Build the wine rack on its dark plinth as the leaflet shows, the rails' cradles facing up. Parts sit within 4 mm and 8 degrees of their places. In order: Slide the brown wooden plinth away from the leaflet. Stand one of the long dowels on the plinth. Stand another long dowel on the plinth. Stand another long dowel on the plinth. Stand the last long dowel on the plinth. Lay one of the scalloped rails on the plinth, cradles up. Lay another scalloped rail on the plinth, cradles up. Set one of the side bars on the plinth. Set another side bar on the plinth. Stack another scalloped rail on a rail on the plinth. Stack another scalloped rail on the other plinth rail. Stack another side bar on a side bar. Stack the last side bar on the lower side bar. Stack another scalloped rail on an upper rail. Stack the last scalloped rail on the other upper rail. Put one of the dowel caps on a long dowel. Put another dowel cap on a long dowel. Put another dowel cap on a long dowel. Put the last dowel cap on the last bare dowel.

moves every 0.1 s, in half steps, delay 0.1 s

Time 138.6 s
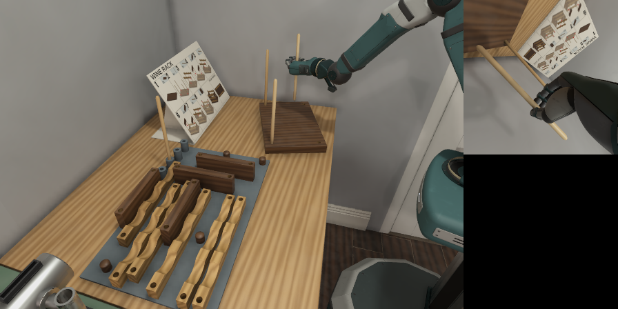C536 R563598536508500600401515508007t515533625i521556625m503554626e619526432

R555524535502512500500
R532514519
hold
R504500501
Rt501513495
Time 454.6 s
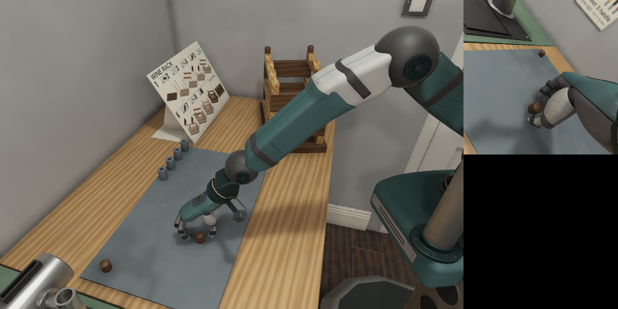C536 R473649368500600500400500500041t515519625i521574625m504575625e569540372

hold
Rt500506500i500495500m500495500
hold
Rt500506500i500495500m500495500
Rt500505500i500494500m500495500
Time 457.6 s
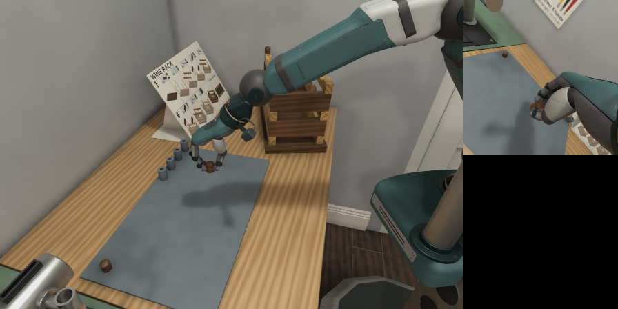C536 R482609394499600500402500517016t515532624i521561625m503563625e590522379

R525424577500514498500
R527424577500514500500i500494498m501494497
R528426579500514500500
R532432582500516500500t500510498i500495499m501495498
R540440583500516500500t500508498i500496499m501496498
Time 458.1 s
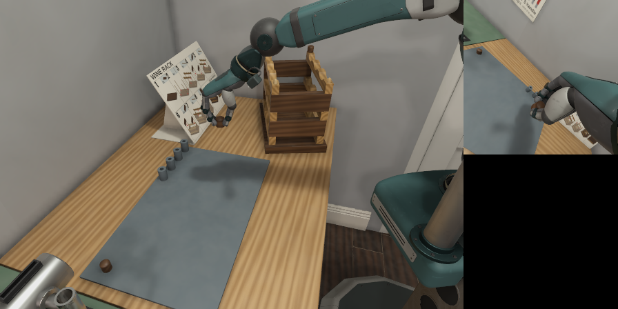C536 R488589414500600500405500531015t515532624i521560625m504563625e599518383

R548448586500516500500
R555460589500518498500
R561472590500520498500t501509497m500495498
R565482589500520500500t501511497i499495498
R572490588502520500500t501512496i499494498m500494498
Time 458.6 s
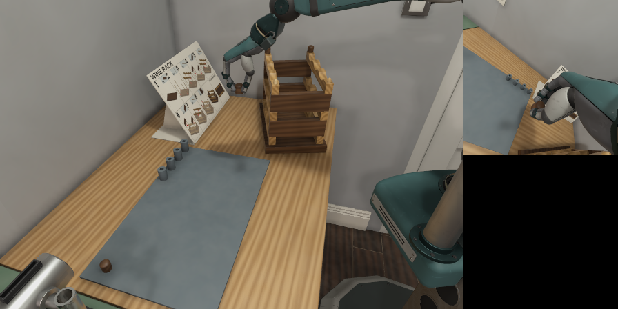C536 R504577439500600500413500549015t516532624i522560625m504564625e608514387

R574498586500520500500
R574500586500522500500
R576500586500522500500
R574498584500520498500
R562500572500516498500
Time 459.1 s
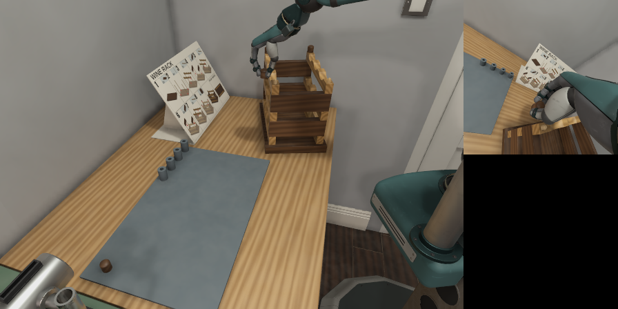C536 R521577459499600500423500564015t516532624i521560625m504564625e614513388

R548502556500512500500
R527500532502508500500
R512498512t500509498i499495499
R504500503t500507498i499496499m500495498
hold
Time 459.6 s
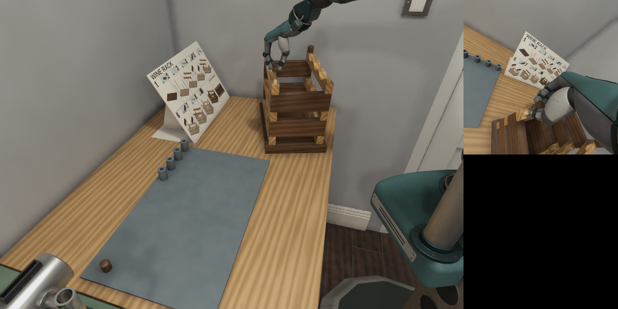C536 R529577469500600500428500570015t516532624i521560625m504564625e616513390

hold
hold
R500518500
R498534500
R498532500
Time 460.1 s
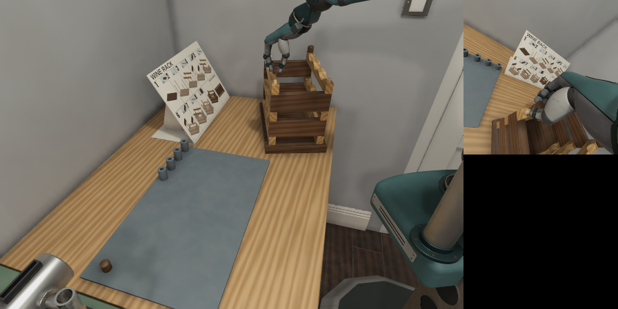C536 R529581469500600500428500570015t516531624i521560625m504563625e615513391

R498524498
R500518498
R500516500
R500510500500500498500
hold
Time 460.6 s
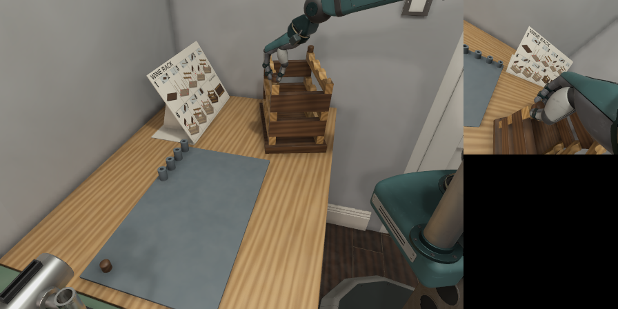C536 R529586469500600500428500569016t516531624i521560625m504563625e615514392

R500500500500500500500
hold
hold
R500506500
R500510498
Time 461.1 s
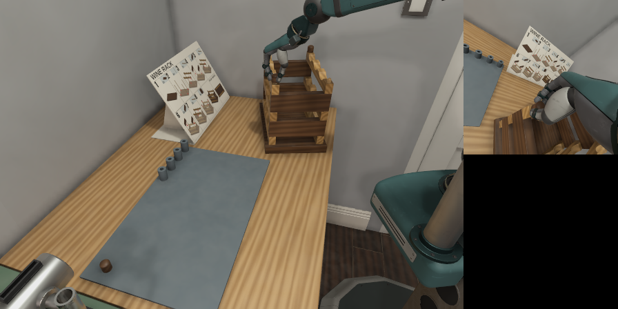C536 R529586469500600500428500569015t516531624i521560625m504563625e614514392

R500508498
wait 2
Rt500504499i500498499m500498499
Rt499500500i500500501m500500501
Rt500498500i500502500m500502500
Rt500496500i500504500m500504500
Rt500491500i500512500m500509500
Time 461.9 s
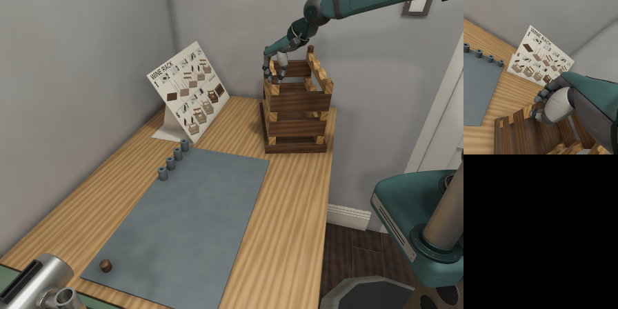C536 R529587468500600500428500569018t515530624i521561626m503564625e614514392

Ri500511500
Ri500507500m501504500
R500500500
hold
hold
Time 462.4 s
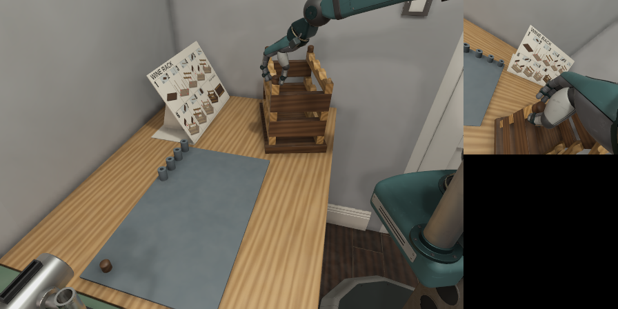C536 R529587468500600500428500569036t515521624i521572625m504572625e614514392

R500492500
R500478500
R500464500
R500458500
R500458500
R500462500
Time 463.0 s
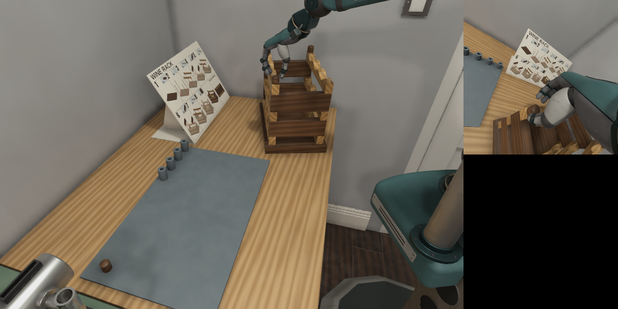C536 R529581469500600500428500569036t515521624i521572625m504572625e615513391

R502472500
R502488500
hold
hold
R481488517t500498500i500502500m500502500
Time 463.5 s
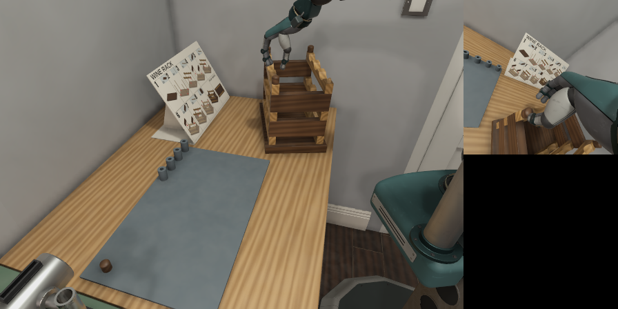C536 R529575469500600500428500569036t515521624i521572625m504572625e616513390

R460480536
R444498552
R439522557
R446552552
R457576542
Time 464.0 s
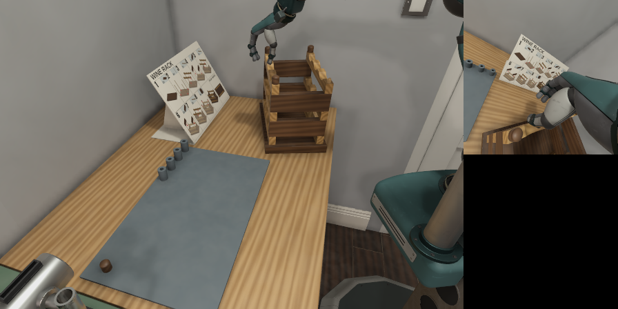C536 R518575479500600499428501569040t515519624i521574625m504574625e605519400

R467588531
R472588526
R479576521
R483556516
R493528509
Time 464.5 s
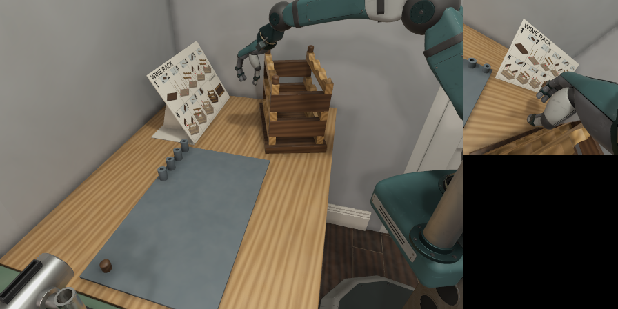C536 R508598488500600499428501569040t515519624i521574625m504574625e594530411

R497508504
hold
hold
B497500504
B490500516
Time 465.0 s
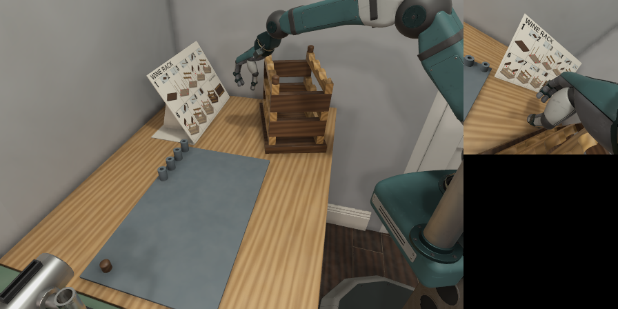C536 R507600489500600500428500569040t515519624i521574625m504574625e594530411

B479499533
R499498494 B468499550
R499498494 B460498562
R501498496 B456497570
R500498498500498500500 B455497572
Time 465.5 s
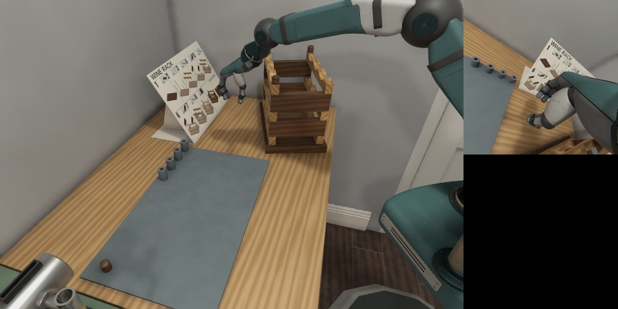C536 R493600458500600500420500559040t515519624i521574625m504574625e589530392

B456497568
R502500502500500500500 B460497562
B468498550
B478498534
R501502506 B489499517
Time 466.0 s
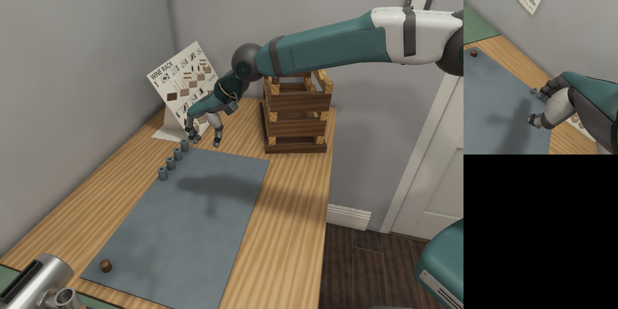C536 R478600396500600500407500537040t515519624i521574625m504574625e586531356

B500499509
R499500504 B510499517
R498500500 B519500535
B527500551
R498502498 B533501561
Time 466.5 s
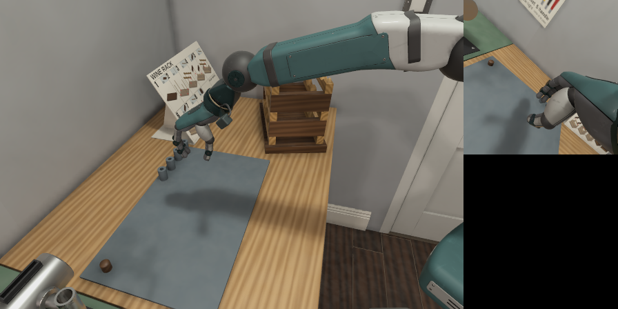C536 R472600387500600500405500531040t515519624i521574625m504574625e583530355

B535501568
B535501569
B532501563
B528501554
B520500540
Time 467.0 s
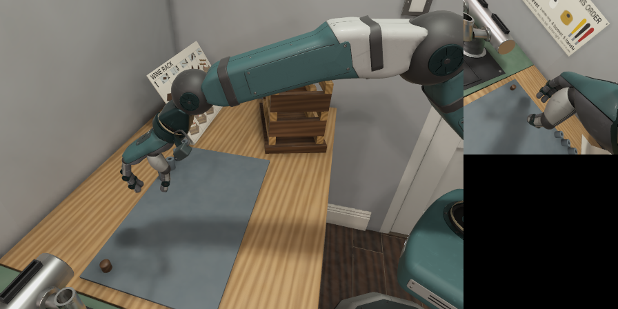C536 R449600357500600500400500506040t515519624i521574625m504574625e564531354

R502498500 B511500523
hold
R502498502
hold
hold
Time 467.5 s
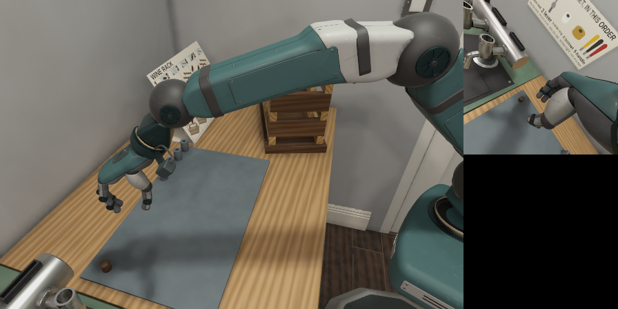C536 R446600349500600500400500500040t515519624i521574625m504574625e561531353

hold
hold
hold
hold
R484522500
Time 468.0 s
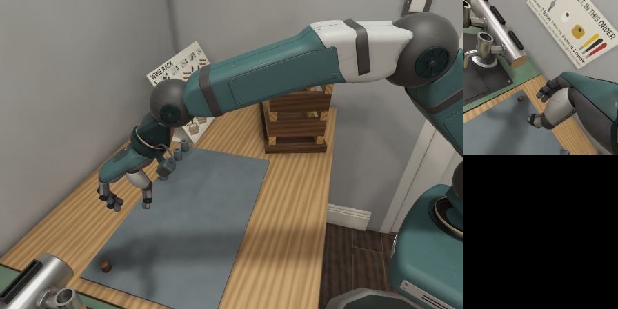C536 R446600350500600500400500500040t515519624i521574625m504574625e561531353

R464548499
R448568498
R441576499
R441580499
R439582499
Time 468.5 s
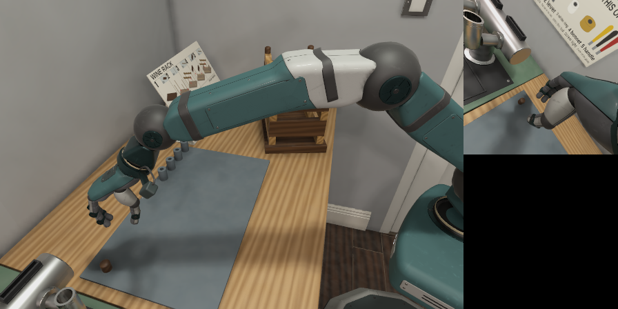C536 R436613349501600500400501500040t515519624i521574625m504574625e551542353

R439582499
R441578499
R449564500
R462548500
R480526499
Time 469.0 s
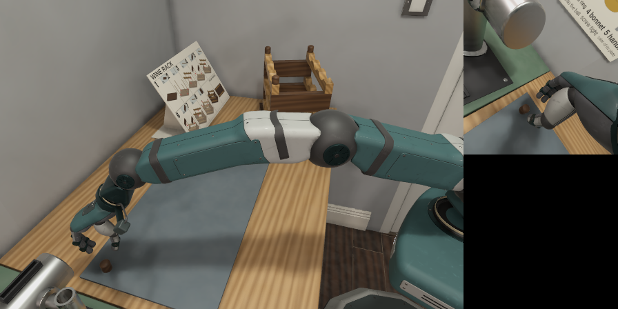C536 R419635349501600500400501500040t515519624i521574625m504574625e535574353

hold
R500498500
hold
R500502502
R500518500
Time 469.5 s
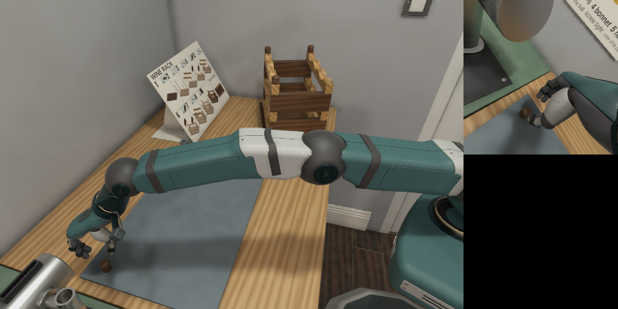C536 R418637349500600500400500500040t515519624i521574625m504574625e535576353

R500534500
R500540500
R500540500
R502538500
R500532500
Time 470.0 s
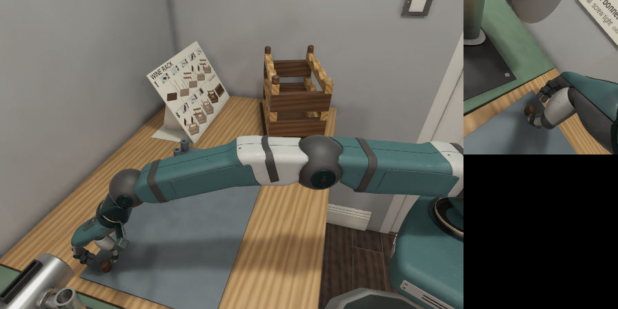C536 R418646349500600500400500500040t515519624i521574625m504574625e534580353

R500518500
hold
hold
Rt500505500i500495500m500495500
hold
Rt500505500i500495500m500495500
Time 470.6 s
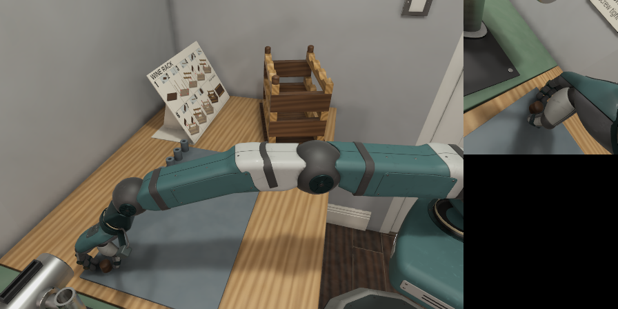C536 R418650349500600500400500500038t515520624i521573625m504573625e534582353

Rt500504500i500495500m500495500
Rt500504500i500495500m500495500
Rt500504500i500495500m500495500
Rt500504500i500495500m500495500
Rt500504500i500495500m500495500
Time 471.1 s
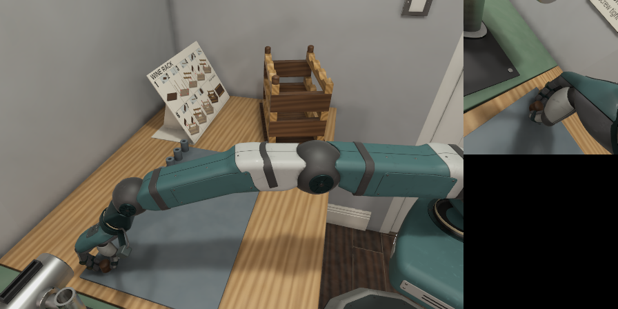C536 R418650349500600500400500500022t515528624i521564625m504564625e534582353

Rt500499500m500495500
Rt500504499i500497499m500500499
Rt501510497i500495498m500499499
Rt501515496i500494498m500498499
Ri500493498m500497499
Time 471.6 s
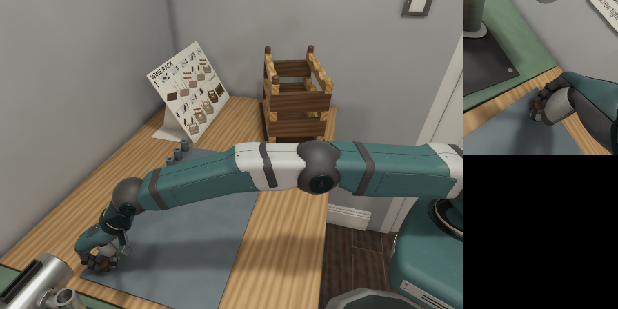C536 R418650349500600500400500500018t515529624i521561625m504562625e534582353

Ri499492497m500495498
Rt501508498i499494498m500496498
hold
hold
R500474500
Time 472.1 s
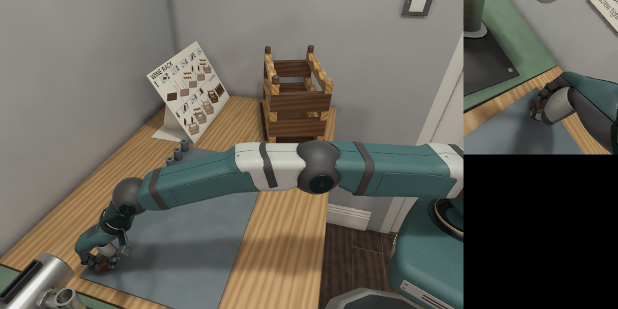C536 R418650349500600500400500500016t515530624i521560625m504562625e534582353

R502448502
R515436508
R527438520500502500500
R551448536500506500500
R571460551500508500500
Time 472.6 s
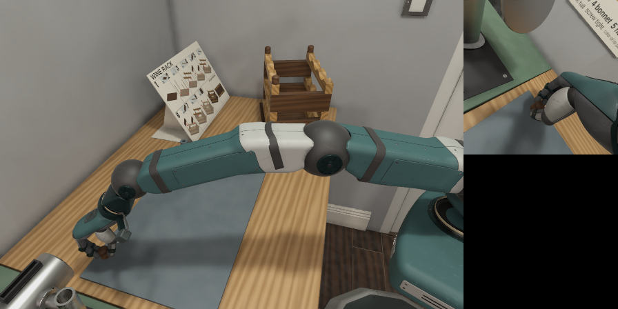C536 R421638351500600500400500501016t516530624i521560625m504562625e537569354

R582464559500510500500
R584466559500510498500t500510497i500494498
R584468561500510498500t500511497i500493498m500495498
R584468561500512498500t500512497
R583466563500512498500
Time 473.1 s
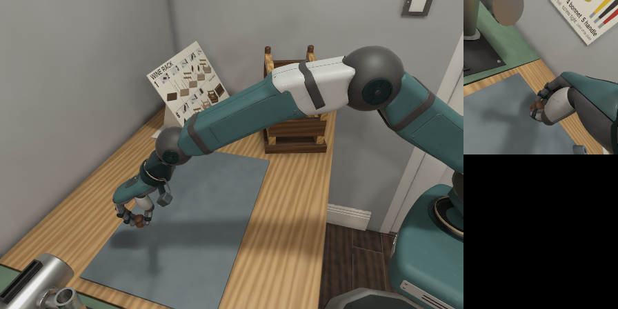C536 R444627367499600500401499511016t515531624i521560625m504562625e556537360

R583466563501512496500
R584468561501512496500
R584468561500514498500
R583468563500514498500
R583468565500514498500
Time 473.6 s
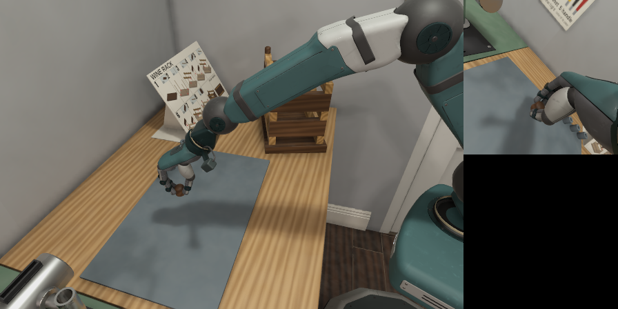C536 R466618383499600500403499522015t515531624i521559625m503562625e574522363

R581466565500516498500
R581466563500516498500
R583466563500516498500
R583468565500518498500
R583468565500520498500
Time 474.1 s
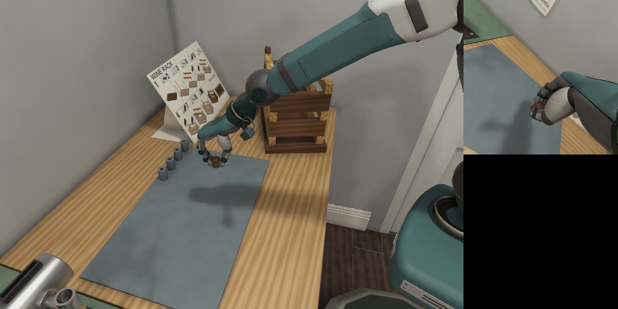C536 R486610398499600500406499535015t515531624i521560625m503562625e588515364

R583466565500520498500
R585466566500520498500
R585466568500520498500
R585466568500522498500
R585466568500522498500
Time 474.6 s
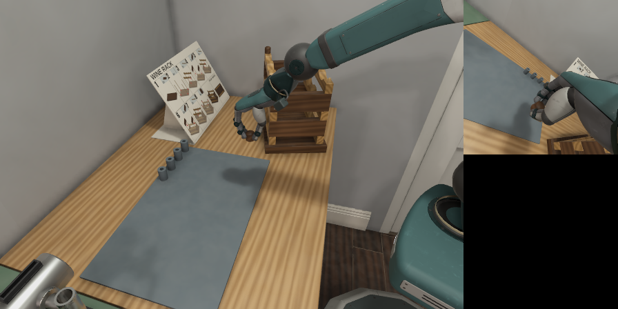C536 R511600415499600500416499553015t515531624i521559625m503562625e607510360

R587466568500524498500
R587466568500524498500
R587466566500524498500
R587466568500524498500
R587466568500526498500
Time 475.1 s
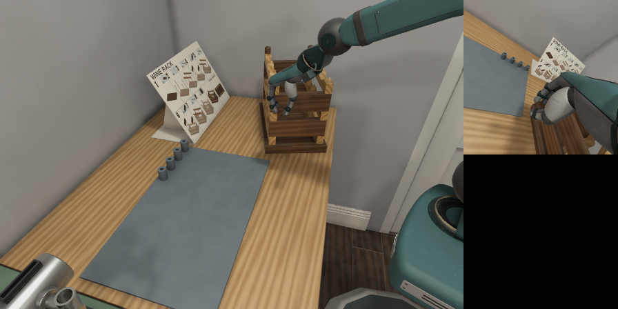C536 R533591431499600500429500571015t515531624i521559625m503562625e617509355

R587466568500526498500
R589464568500526498500
R589464568500526498500
R591466568500526498500m501494498
R591466568500526498500
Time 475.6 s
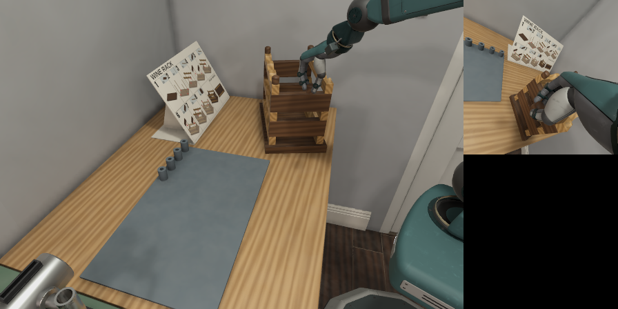C536 R555582448500600500448500586015t515531624i521559625m503562625e619509352

R586468572500524498500
R576474574500522498500
R546490572500516500500
R519502564502508500500
R506504541
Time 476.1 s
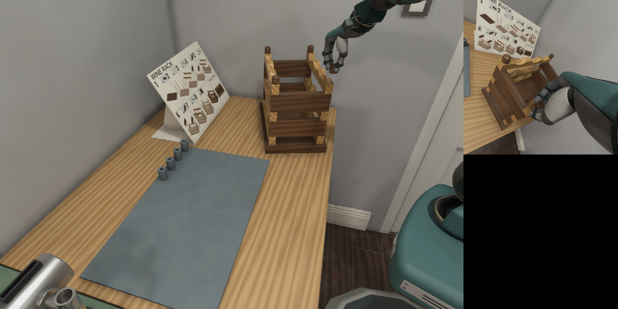C536 R571576463500600499465501593015t515531624i521559625m504562625e617509357

Rt500509498i499495499
Rt500507498i499497499m501495498
hold
R500504502t500508498
R496516499
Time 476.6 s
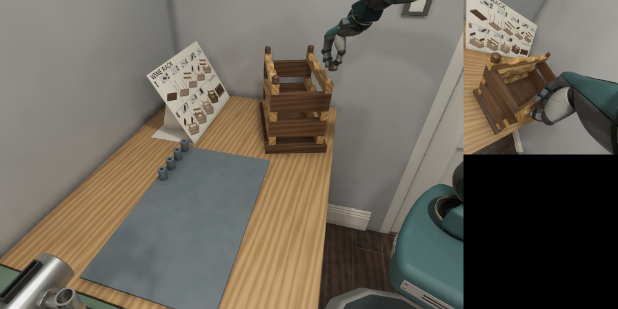C536 R572577469500600500466500594016t515530624i521560625m505562625e615509361

R494528499500498500500
R496528501
R498522500
R500518500
R500516500
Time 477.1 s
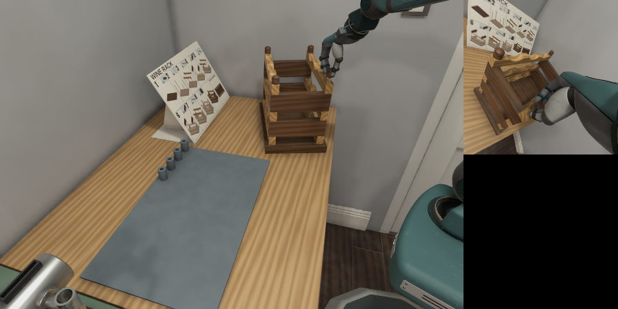C536 R571583469500600500465500594016t515530624i521560625m505562625e615509362

hold
R500504500
hold
hold
R500506500
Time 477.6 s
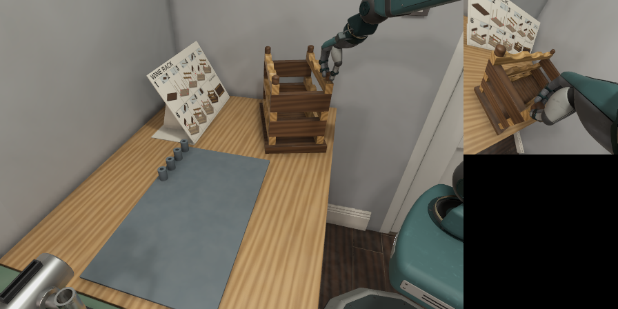C536 R571585469500600500465500594016t515530624i521559625m505562625e614510363

R500512500
hold
hold
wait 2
Rt500504499i500499500m500498499
Rt500501500i500499500m500499500
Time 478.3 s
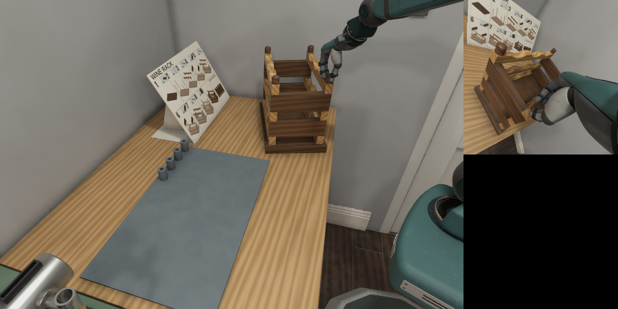C536 R571587469500600500465500594016t515530624i521559625m505562625e614510363

Rt500498500i500502500m500502500
Rt500496500i500504500m500504500
Rt500491500i500512500m500509500
Rm500508500
Rt500496500
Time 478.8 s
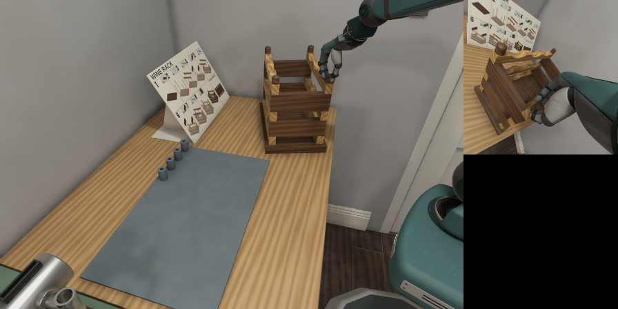C536 R571586469500600500465500594026t515525624i521565625m504567625e614510363

hold
hold
hold
R500488500
R500468500
R500452500
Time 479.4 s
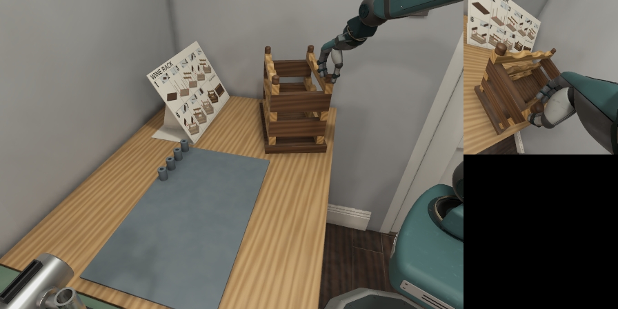C536 R571585469500600500465500594036t515521624i521572625m504573625e615510362

R500446498
R500456500
R500478500
hold
hold
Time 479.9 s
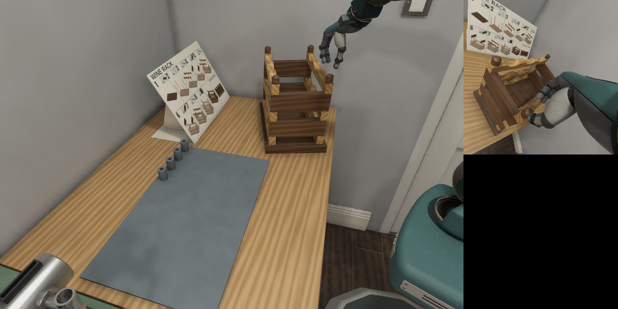C536 R571575468500600500465500594036t515521624i521572625m504573625e615509361

R521476507500506500500t500498500i500502500m500502500
R544452515500510500500
R562434519500514500500
R567426522500516500500
R562434519500514500500
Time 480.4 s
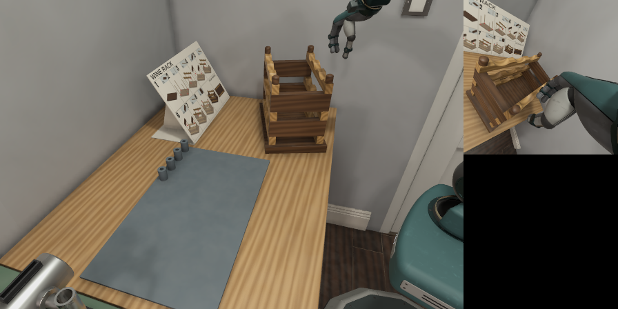C536 R580564472500600500473500596040t515520624i521574625m504574625e616509360

R548450515500510500500
R529472508498506500500
hold
hold
hold
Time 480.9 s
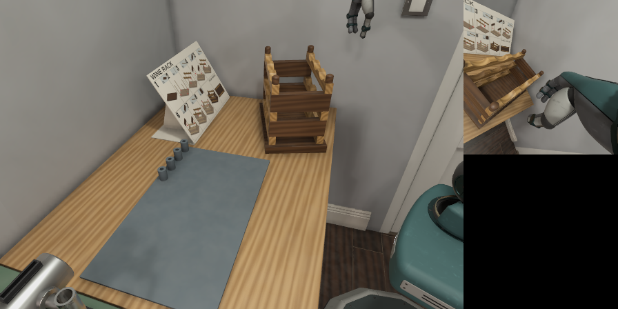C536 R588555474500600499479500598040t515519624i521574625m504575625e617509361

hold
hold
hold
hold
hold
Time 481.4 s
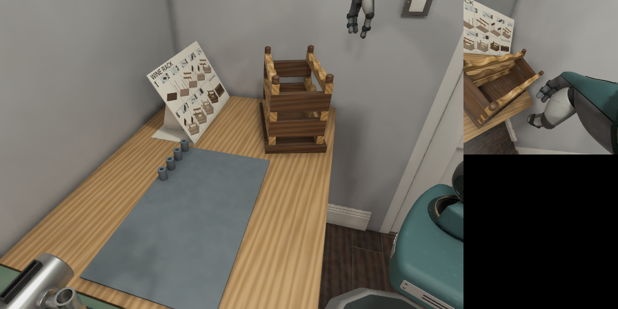C536 R589555474500600500479500598040t515519624i521574625m504575625e617509361

hold
hold
hold
hold
hold
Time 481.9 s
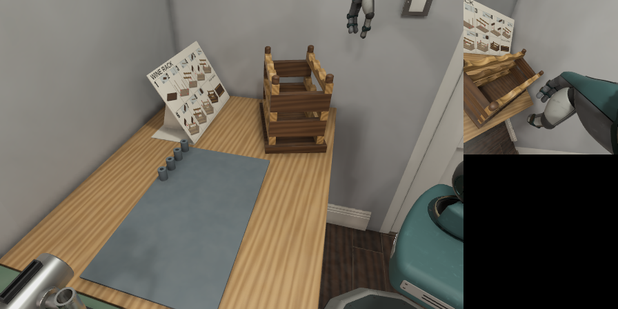C536 R589555474500600500479500598040t515519624i521574625m504575625e617509361

done
